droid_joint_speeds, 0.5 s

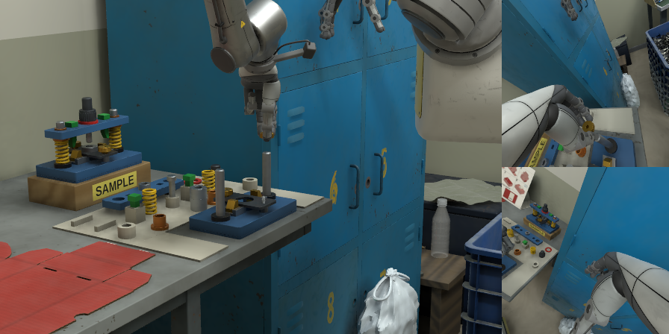R joints -30 74 70 131 -89 103 -141, 287 -456 312, -11 12 -99, 94 -31 -14, 104, tips 9 -10 133, 25 112 135, 7 113 135, -11 113 131. L joints 122 19 -126 117 0 -15 128, 411 -179 146, -1 -1 -100, -26 96 0, 17, tips 16 -33 134, 26 -66 136, 7 -68 135, -11 -47 60. Torso joints 706. Camera 89 1317 466, 22 -94 -25, -97 -23 -1

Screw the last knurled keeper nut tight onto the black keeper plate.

[0.00, 0.00, -0.01, 0.00, -0.01, -0.01, 0.00, 0.00, 0.000, 0.000, 0.000, 0.000, 0.000, 0.000, 0.000, 0.000, 0.000, 0.000, 0.000, 0.000, 0.09, -0.07, 0.09, 0.68, 1.10, -1.34, 0.68, 0.97, 0.000, 0.000, 0.000, 0.000, 0.000, 0.000, 0.000, 0.000, 0.000, 0.000, 0.000, 0.000, 0.003]
